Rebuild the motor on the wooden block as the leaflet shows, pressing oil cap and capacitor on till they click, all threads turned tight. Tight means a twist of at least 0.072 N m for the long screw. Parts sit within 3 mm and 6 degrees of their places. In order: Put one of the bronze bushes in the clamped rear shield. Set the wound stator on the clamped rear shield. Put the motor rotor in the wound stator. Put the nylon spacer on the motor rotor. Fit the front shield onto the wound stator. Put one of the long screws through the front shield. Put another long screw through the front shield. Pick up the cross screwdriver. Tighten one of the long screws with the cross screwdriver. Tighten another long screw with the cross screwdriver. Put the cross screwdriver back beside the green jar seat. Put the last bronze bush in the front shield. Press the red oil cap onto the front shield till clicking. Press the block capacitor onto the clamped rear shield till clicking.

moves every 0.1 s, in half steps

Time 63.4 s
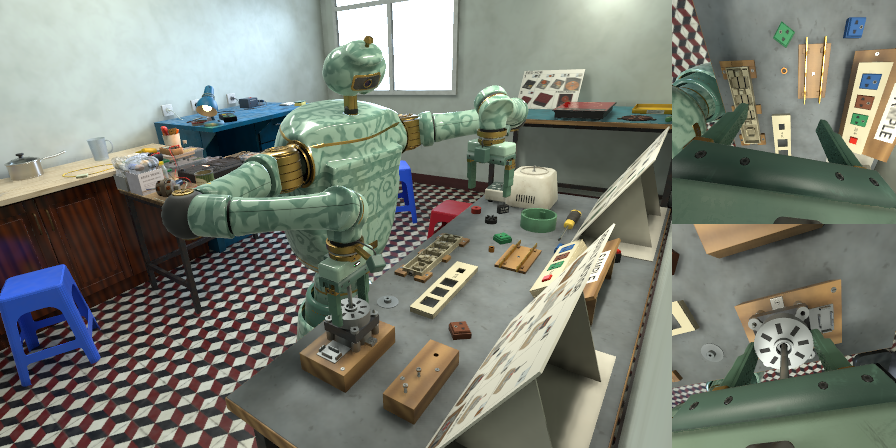C523 R496622424501600500436501423073e424566432 L591595512500600500558500418096e625560572

R498502500
hold
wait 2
R498502502502500500519
hold
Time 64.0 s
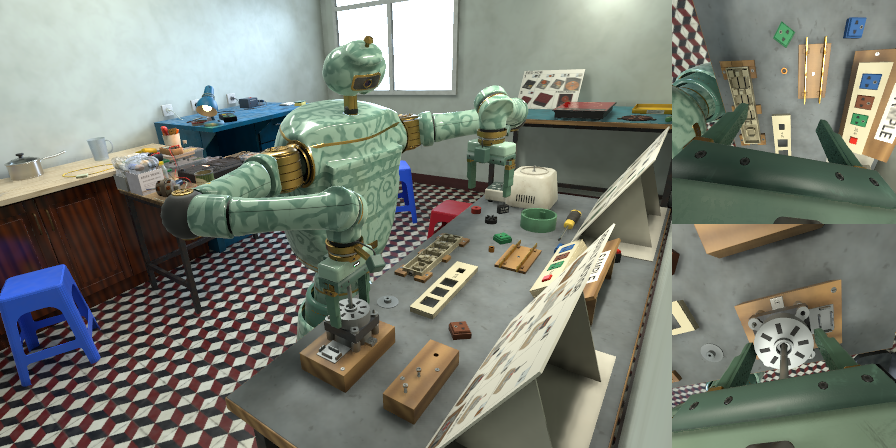C523 R496622424501600500436501423081e424566432 L591595512500600500558500418096e625560572

hold
hold
hold
hold
R500488500
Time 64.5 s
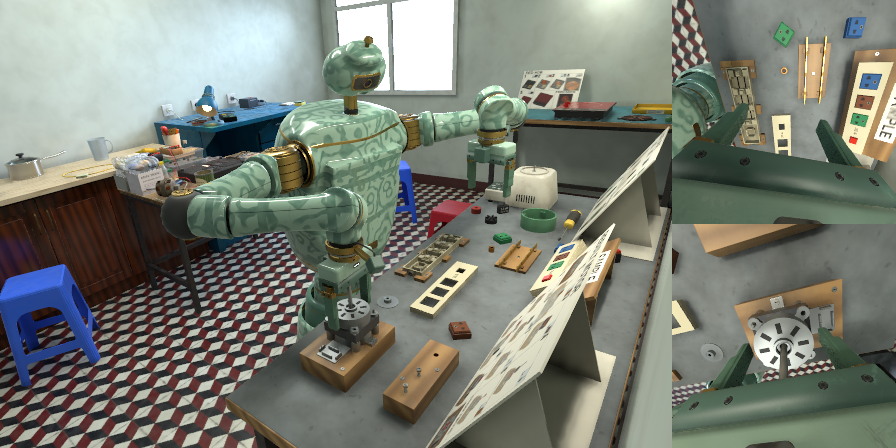C523 R496622424501600501436501423092e424566432 L591595512500600500558500418096e625560572

R500468500
R500438500
R500410500
R514404488500510502500
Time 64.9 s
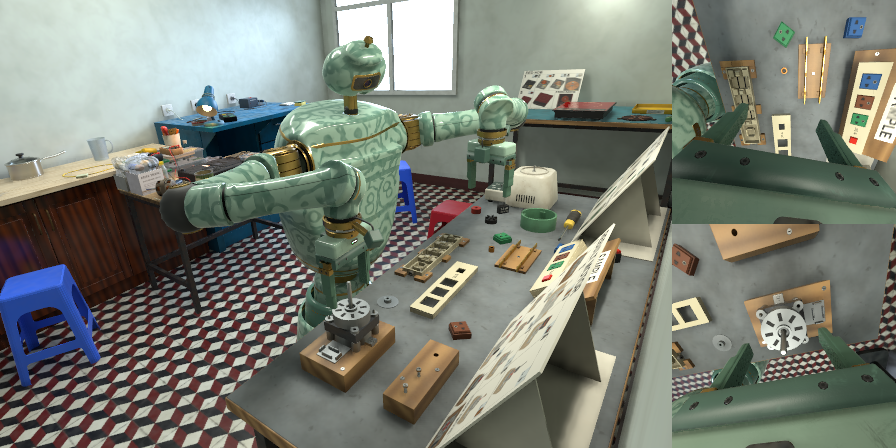C523 R496607424501600501436501423092e424563432 L591595512500600500558500418096e625560572

R537420462500530502500
R560462439498546502500e567470476
R574512425498556500500e581490475
R576554425498560500500e582516476
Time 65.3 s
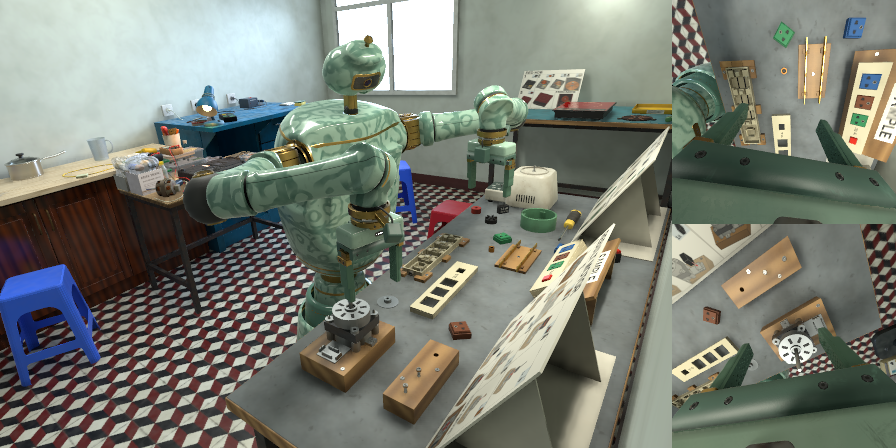C523 R509603410500600501414501449092e438558428 L591595512500600500558499418096e625560572

R569582430498556500500e580540479
R562590437498548500500e573544486
R553586446498542500500
R541570460498534498500
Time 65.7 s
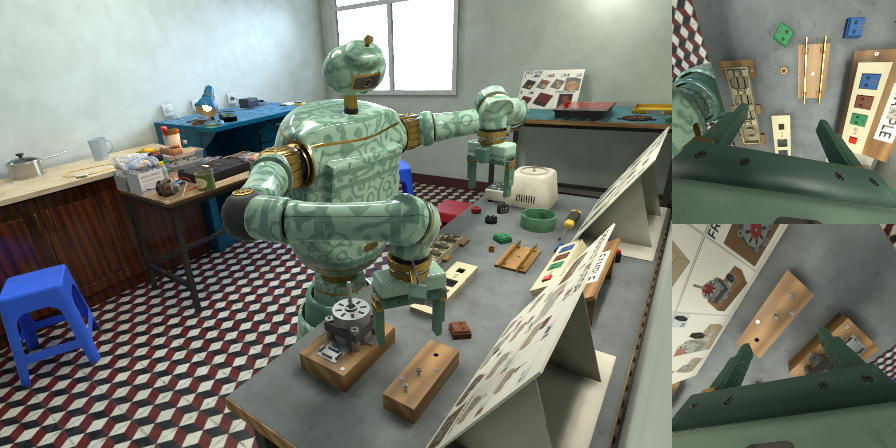C523 R522620398499600501402499482092e454565424 L591595512500600500558500418096e625559572

R528550472498524498500
R518528481498514498500
R507514493
hold
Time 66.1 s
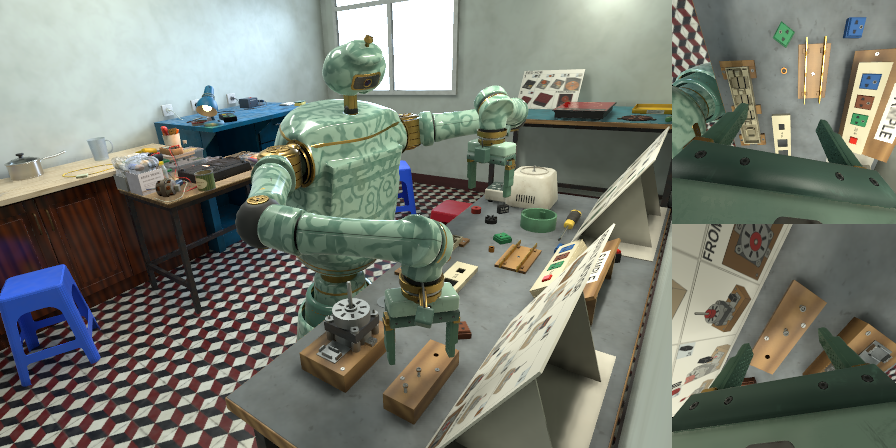C523 R525626394500600501400500490092e460570424 L591595512500600500558500418096e625560572

hold
hold
hold
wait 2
R497514505498500500460
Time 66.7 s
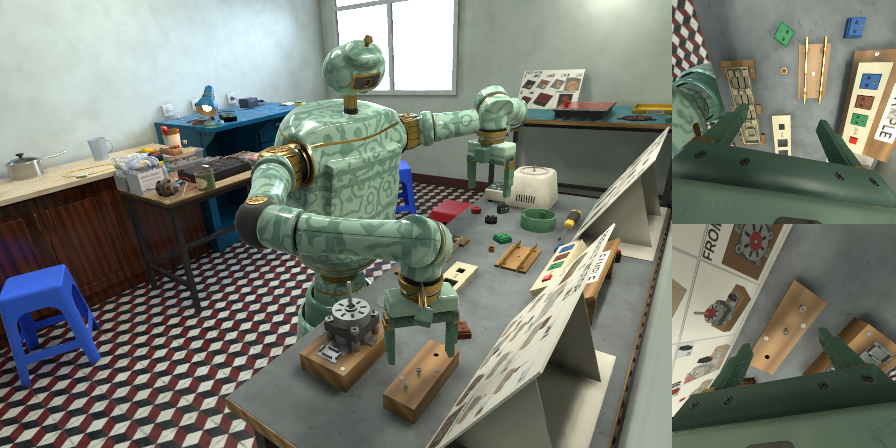C523 R525626394500600500400500490092e459570424 L591595512500600500558500418096e625560572

R493532509498500500460
R495534507498500500460
R499526504500500500468
R498514502
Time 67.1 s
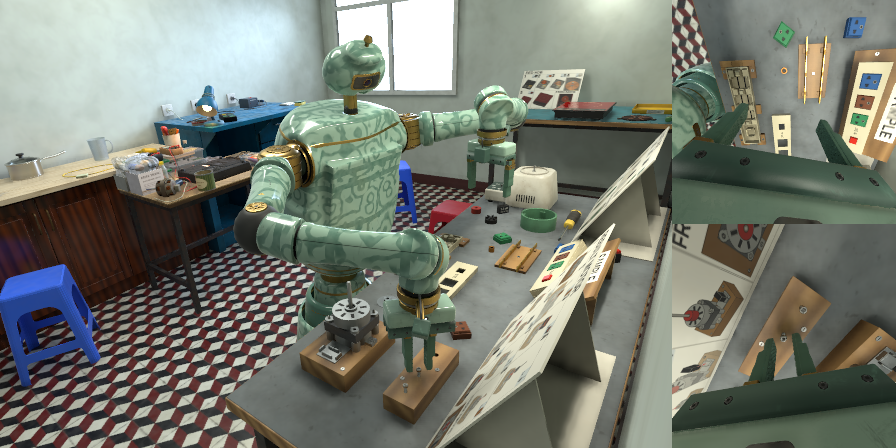C523 R524633396500600500400500490024e458573424 L591595512500600500558500418096e625560572

hold
hold
R500498502
hold
hold
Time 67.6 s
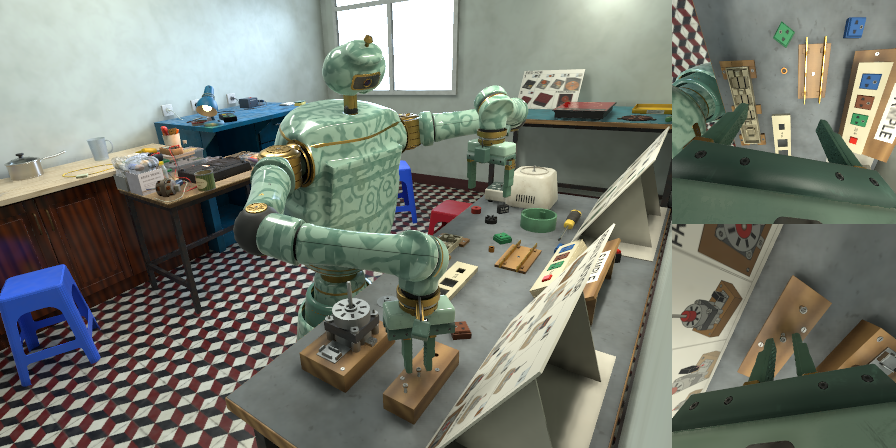C523 R524633396500600500400500490024e458573424 L591595512500600500558500418096e625560572

R500498500500498500476
hold
hold
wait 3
R498484500
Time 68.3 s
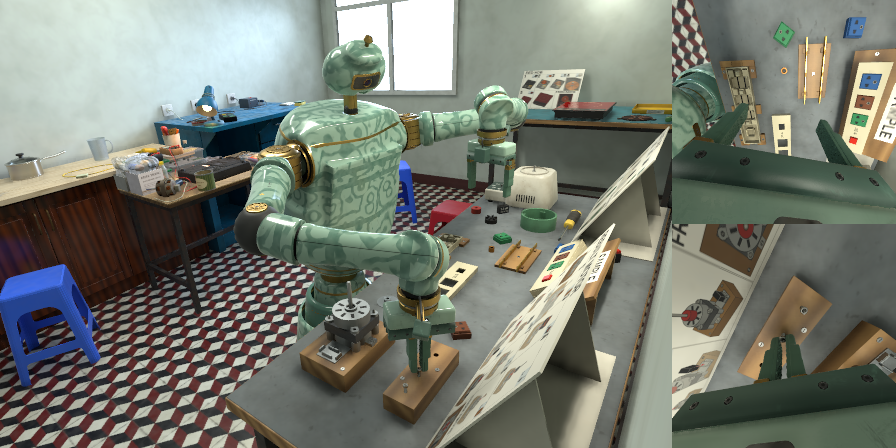C523 R524633396500600500401500489008e458573424 L591595512500600500558500418096e625560572

R498466502
R491444511
R483428525
R473412538500502500500
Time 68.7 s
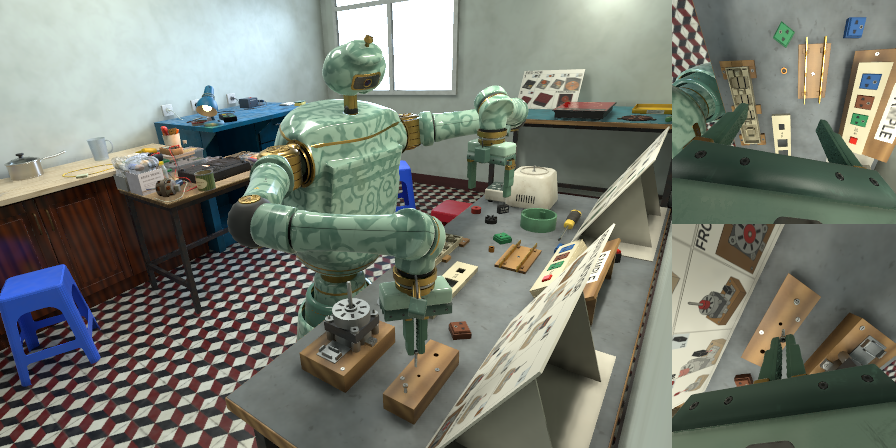C523 R522622398500600499401500489008e455568424 L591595512500600500558500418096e625560572

R463404552
R458404558
R454406563
R449414570
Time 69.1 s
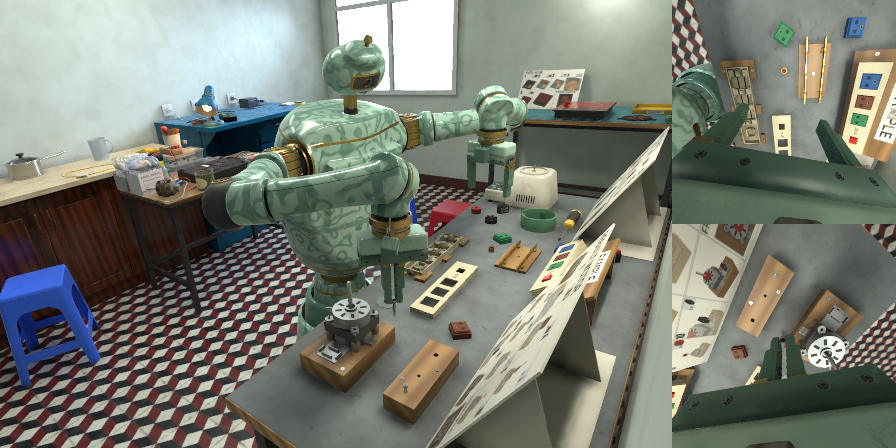C523 R514602409500600499400500490008e445559426 L591595512500600500558500418096e625560572

R444428578
R438452587
R434478592
R441524581
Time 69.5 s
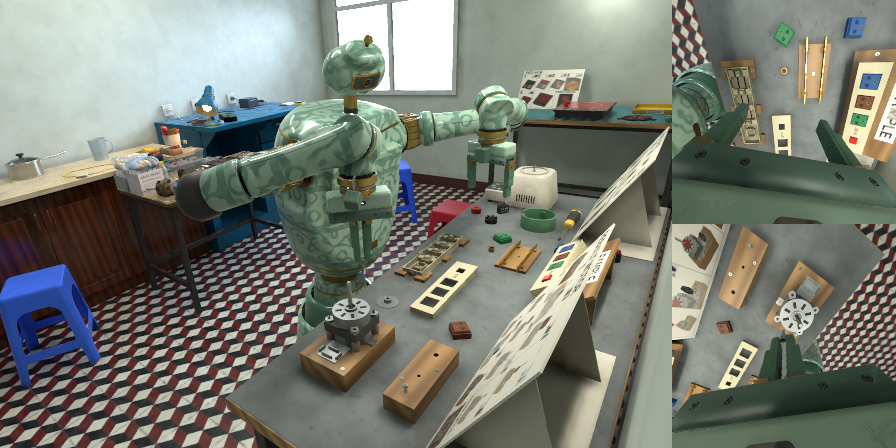C523 R502592427500600498400500490008e432556430 L591595512500600500558500418096e625560572

R452562563
R469582539
R486578518502500500500
R495560507
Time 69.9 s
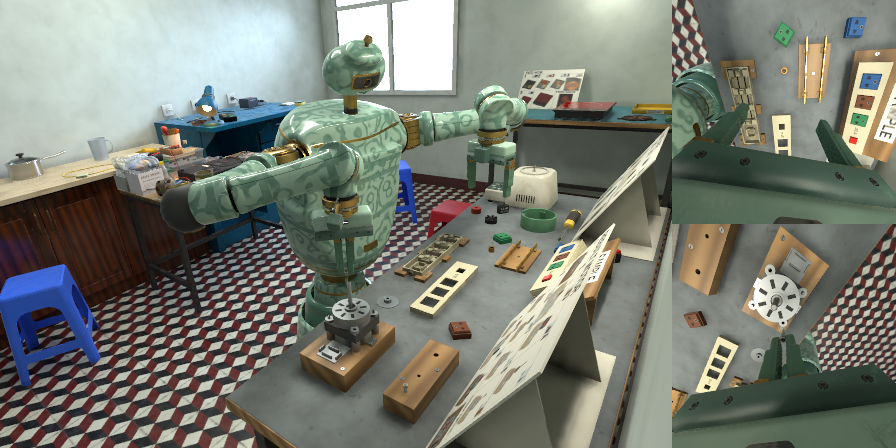C523 R495607436499600499400499490008e424563432 L591595512500600500558500418096e625560572

R498538502
R498518502
hold
hold
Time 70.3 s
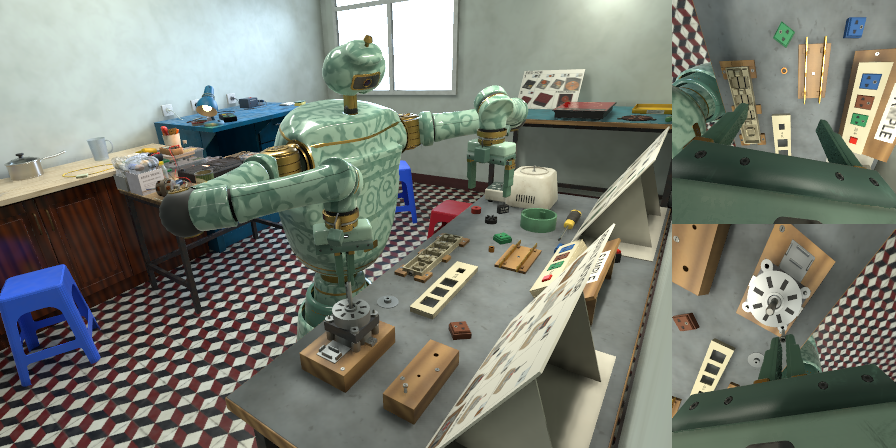C523 R495612436500600499400500490008e423565433 L591595512500600500558500418096e625560572

hold
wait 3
R502510500502500498500
R502518498503500495500
R500518498
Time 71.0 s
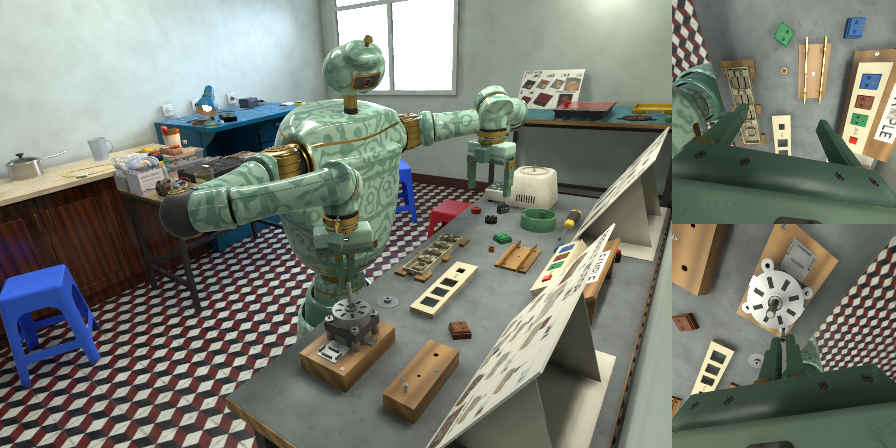C523 R495614436501600501400501490008e423566433 L591595512500600500558500418096e625560572

R500512500
R500506502
hold
hold
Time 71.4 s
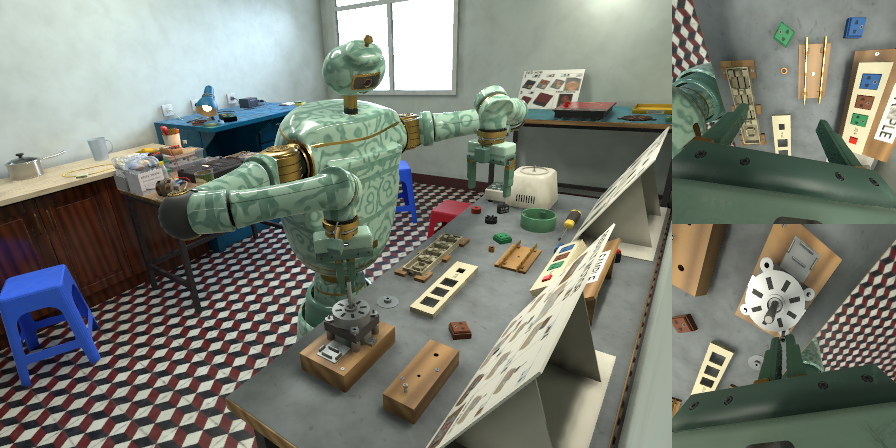C523 R495616436502600501400502490008e422566433 L591595512500600500558500418096e625560572

R498510502
R498520502
R500524500
R500520500
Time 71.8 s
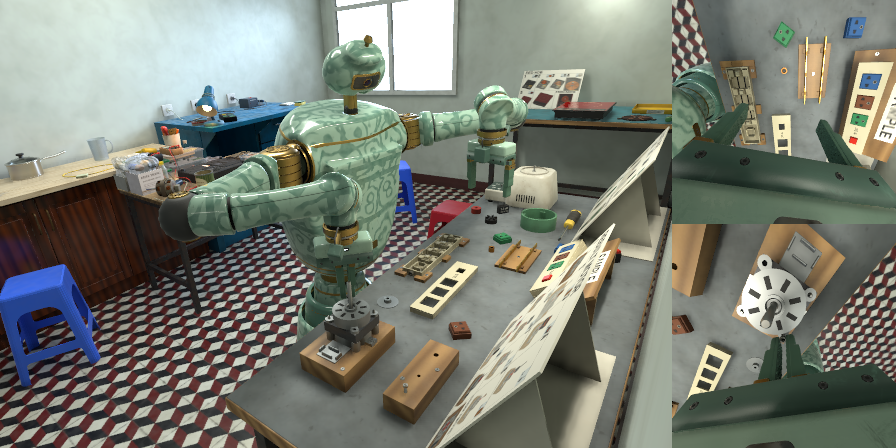C523 R495619436502600501400502490008e422567433 L591595512500600500558500418096e625560572

R500516500
R498510500
hold
hold
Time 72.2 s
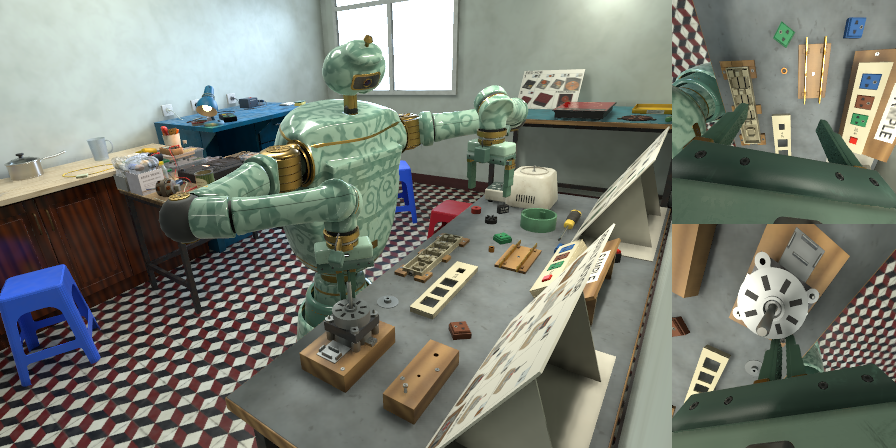C523 R495622436502600501400502490008e422568433 L591595512500600500558500418096e625560572

hold
R500500500500500500512
hold
hold
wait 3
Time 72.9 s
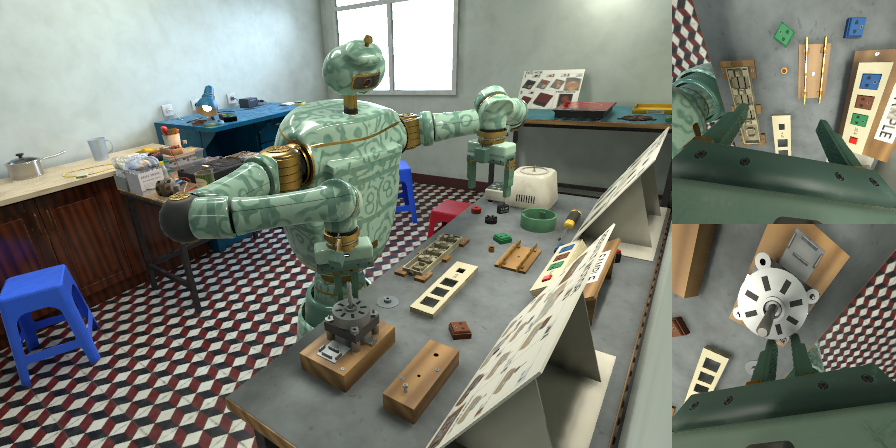C523 R495622436502600501400502490020e422568433 L591595512500600500558500418096e625560572

hold
hold
R498488500
R498470500
R500444502
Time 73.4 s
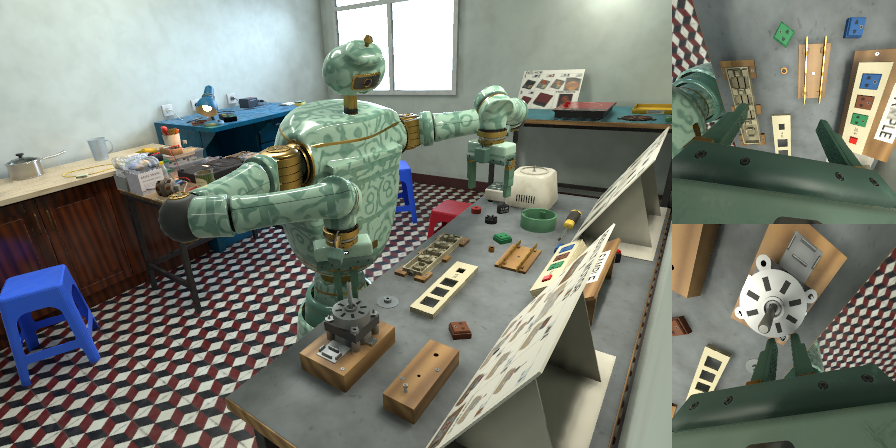C523 R495619436502600501401502490020e422567433 L591595512500600500558500418096e625560572

R500416502
R506408485500486500500
R517418459500464502500e527462488
R528444438500446502500
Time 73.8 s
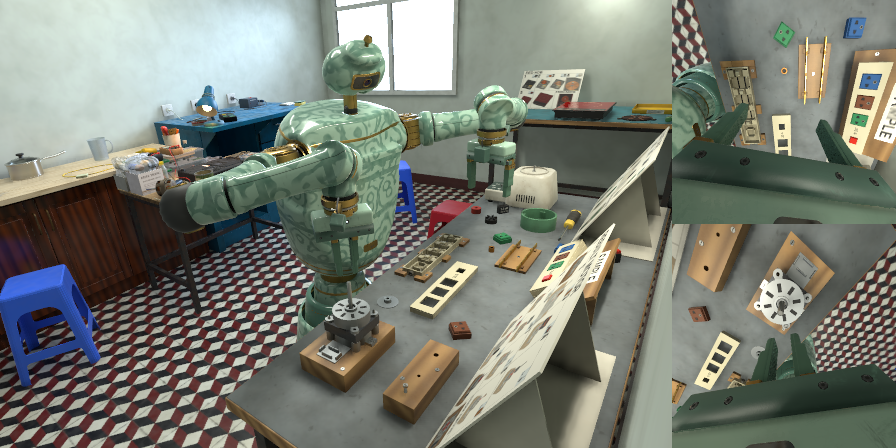C523 R496602432502600501402502478020e425562432 L591595512500600500558499418096e625560572

R532474427498434502500
R533498421498430502500
R533512419498428500500
R535528418498426500500
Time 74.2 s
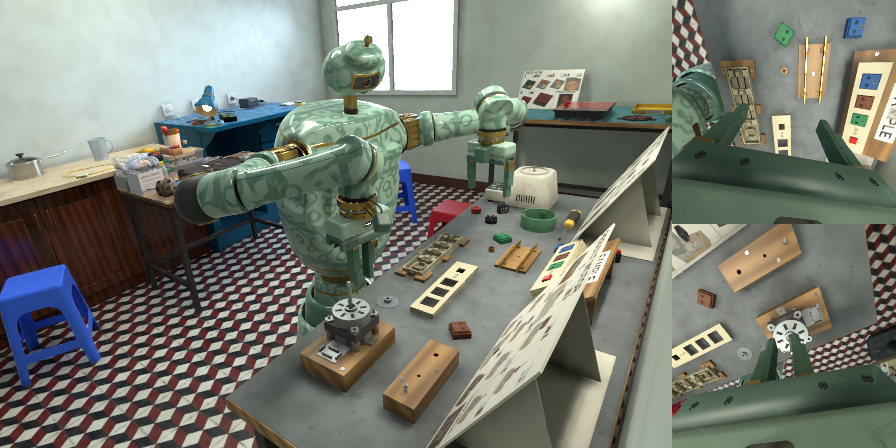C523 R503599416500600502425501434020e434558429 L591595512500600500558499418096e625560572

R535546418498426500500
R535564416498428500500
R533576417498428500500
R531580421498430498500
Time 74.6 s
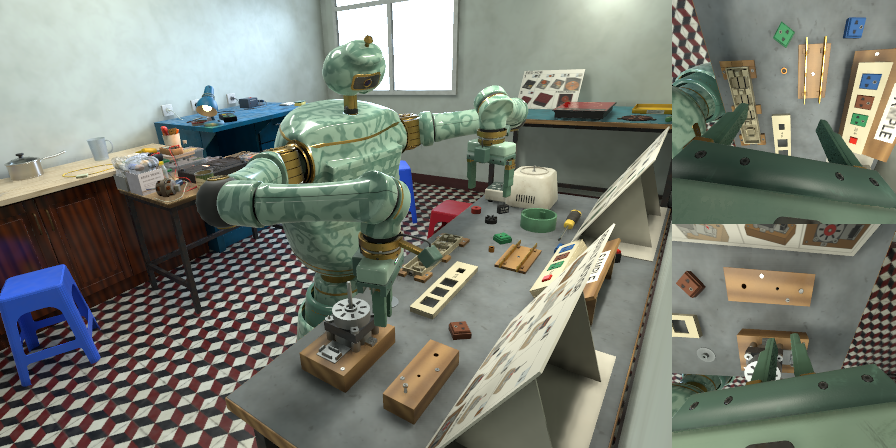C523 R511611398499600502469501405020e445560426 L591595512500600500558499418096e625560572

R530576427498436498500
R524560442496448499500
R517542459496464499500
R509526477498480500500
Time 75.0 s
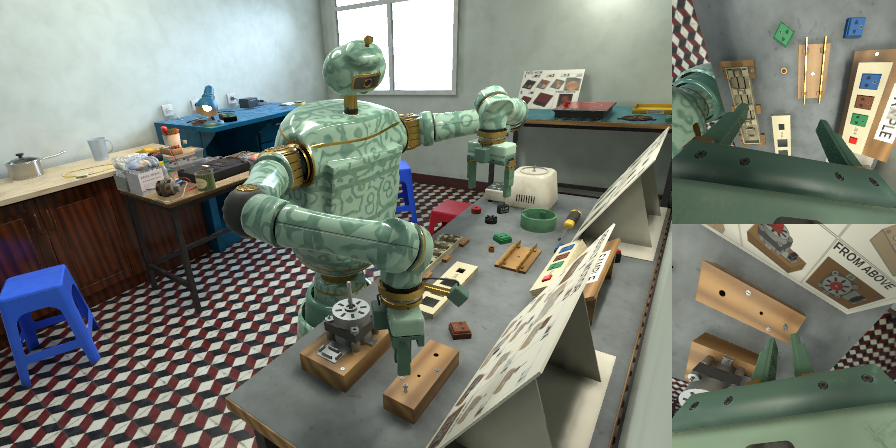C523 R516624385500600500506500400020e456564424 L591595512500600500558500418096e625560572

R503512492498492500500
hold
hold
hold
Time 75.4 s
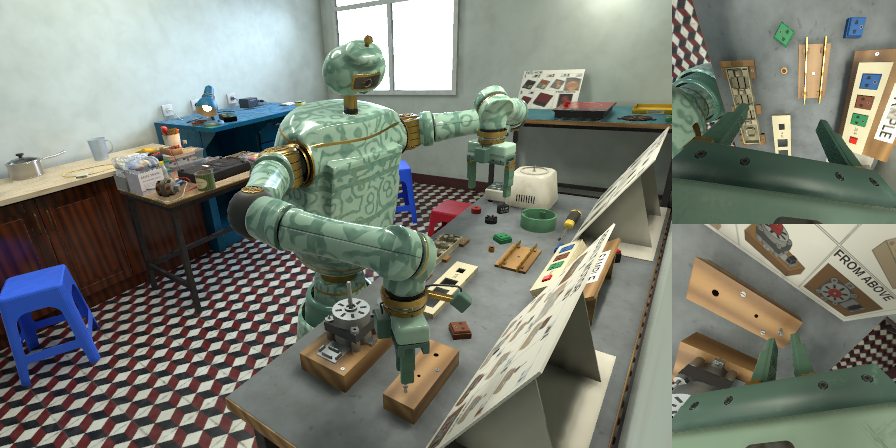C523 R517626384500600500510500400020e457565424 L591595512500600500558500418096e625560572

hold
hold
hold
R495516505500498500504
R493534509502498500500
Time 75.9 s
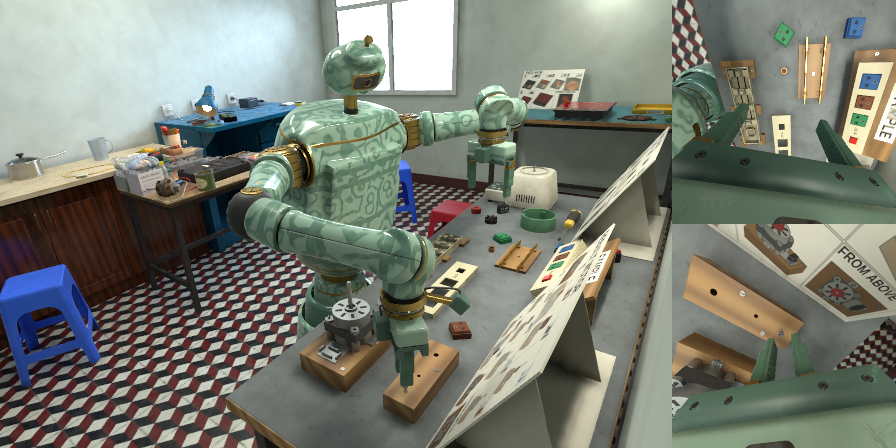C523 R516628385500600500510500401024e456565424 L591595512500600500558500418096e625560572

R493538507
R497528505
R498514502
R500504502
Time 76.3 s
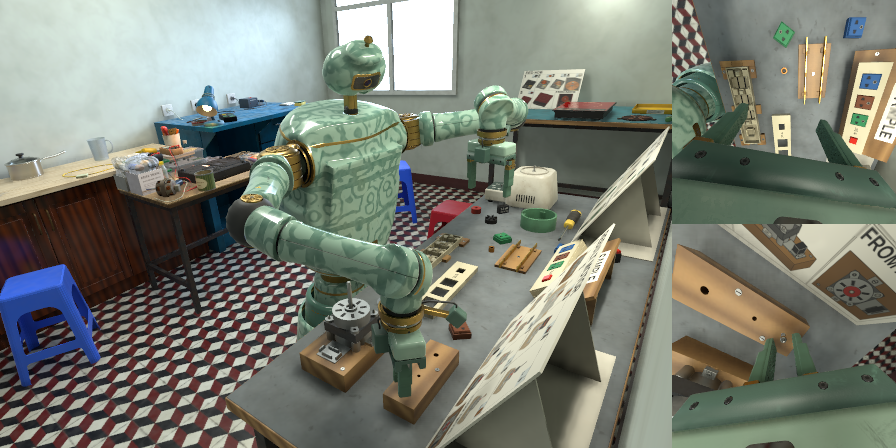C523 R515633386500600500510500401024e456569424 L591595512500600500558500418096e625560572

hold
hold
R500498500500500498476
hold
hold
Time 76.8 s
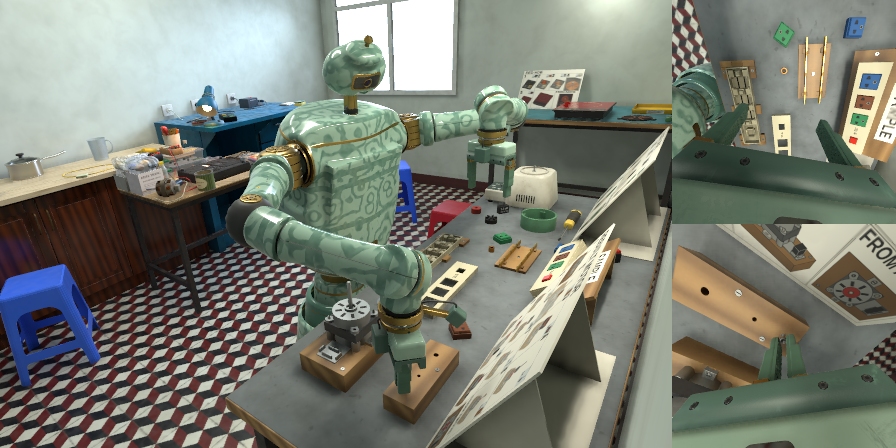C523 R516633385501600500510500401008e455569424 L591595512500600500558500418096e625560572

hold
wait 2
R498484500
R498466502500498500500
R491448511500484500500
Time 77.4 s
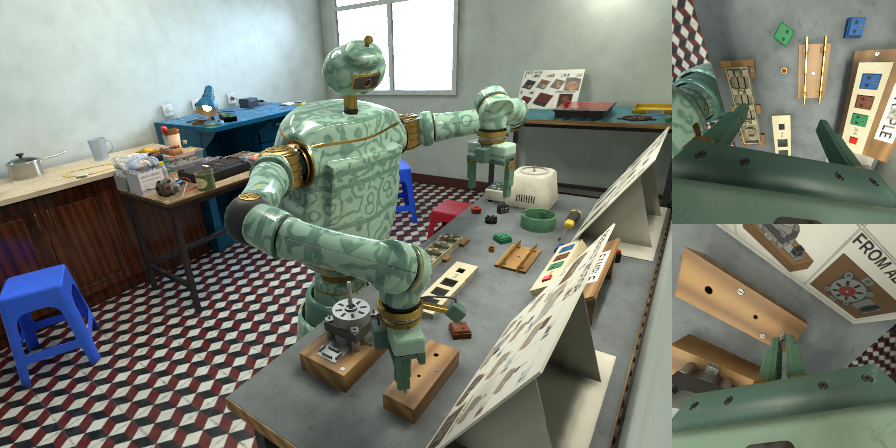C523 R515630385501600500511500401008e455567424 L591595512500600500558500418096e625560572

R485438520500466502500
R478436529500450502500
R473440536500438502500
R471440540502432500500
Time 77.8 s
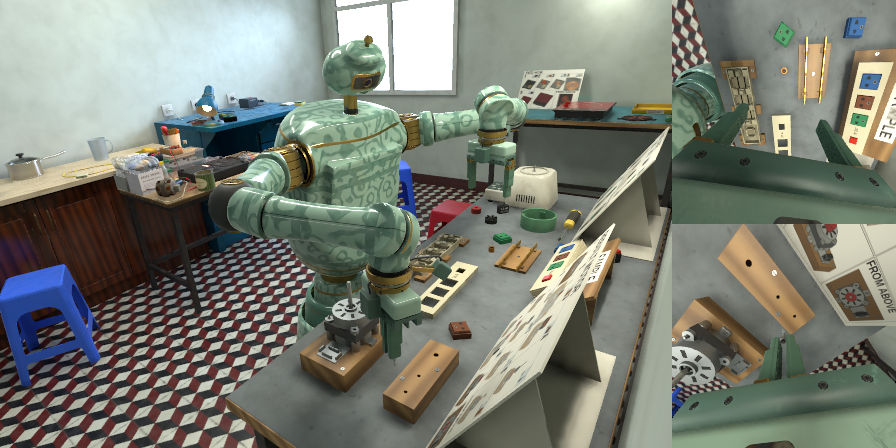C523 R511617391500600499544499410008e448560425 L591595512500600500558500418096e625560572

R471442540502430502500
R471444540502430502500
R471448540502432502500
R469460541502432502500
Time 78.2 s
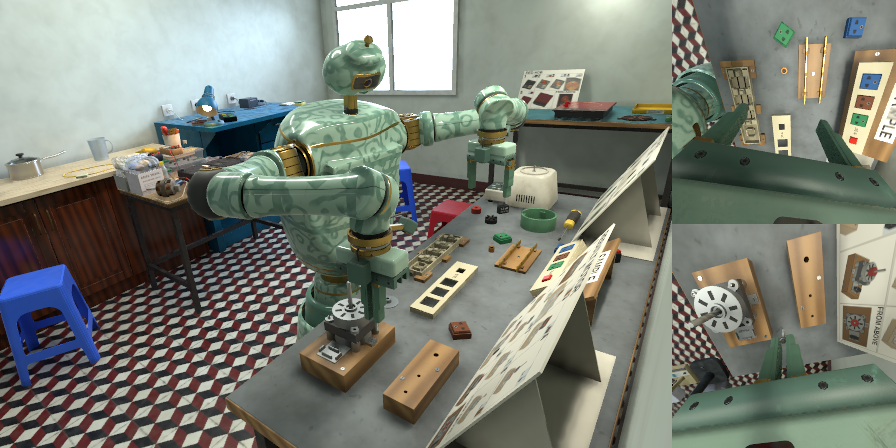C523 R506606400501600500582499443008e439555428 L591595512500600500558500418096e625560572

R471474540502432502500
R471488540502430502500
R471500538500432502500
R476522534500442500500
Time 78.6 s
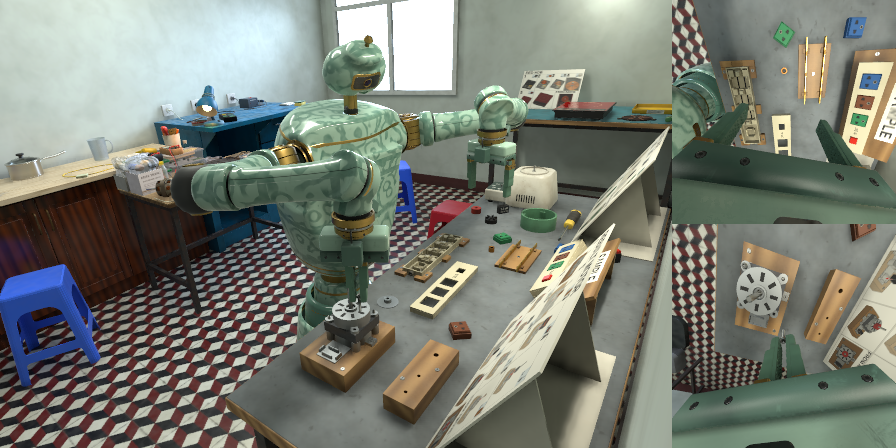C523 R500602407500600500599500484008e431554430 L591595512500600500558500418096e625560572

R482542527502456500500
R490546516502476502500
R497536505
R500518500
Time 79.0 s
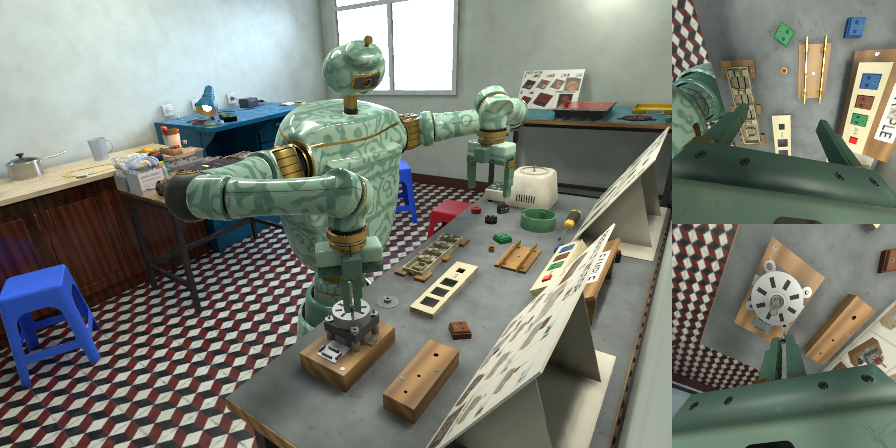C523 R497611411500600500600500510008e428557431 L591595512500600500558500418096e625560572

hold
R498498502
hold
hold
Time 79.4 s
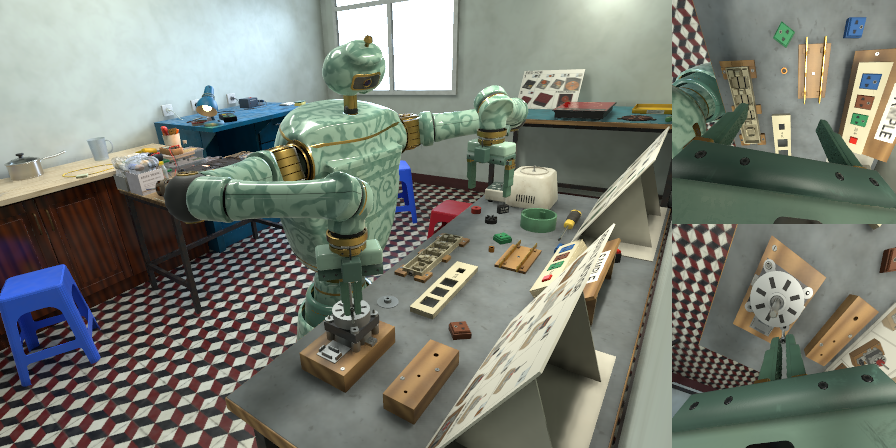C523 R497612411500600500600500510008e428557431 L591595512500600500558500418096e625560572

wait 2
R502508500498500500500
R502516502
R502516502
R500510500
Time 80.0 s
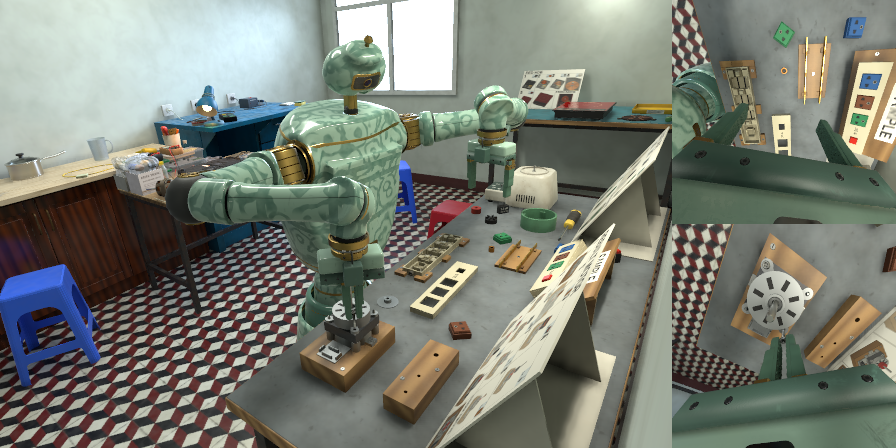C523 R498614411500600499600500510008e429558431 L591595512500600500558500418096e625560572

R500508500
R500506502
R500504502
hold
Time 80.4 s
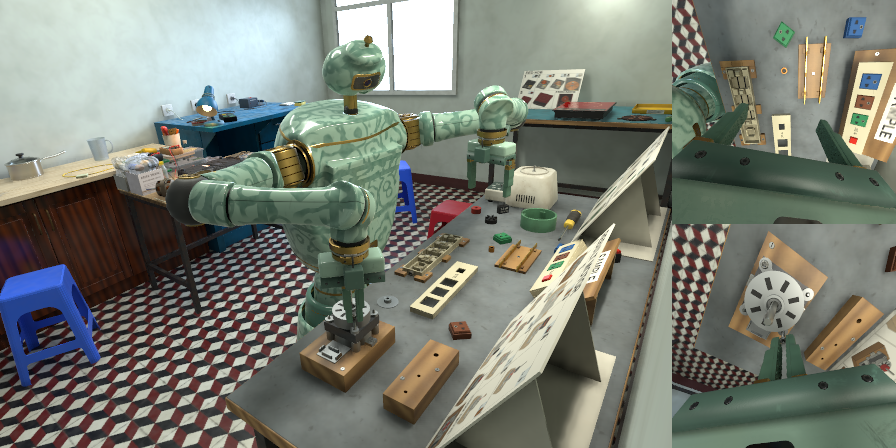C523 R498616411500600499600500510008e429559431 L591595512500600500558500418096e625560572

hold
hold
R498508500
R498520500
R500524500
